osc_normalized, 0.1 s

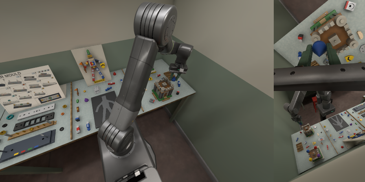R 296 -509 220, 0 1 -100, 51 86 1, 32. Base. Camera -100 -33 743, 58 -25 -77, -39 -92 0

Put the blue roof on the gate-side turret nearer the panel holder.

[-0.004, -0.016, -0.065, 0.000, 0.000, 0.000, 0.60, 0.000, 0.000, 0.000]
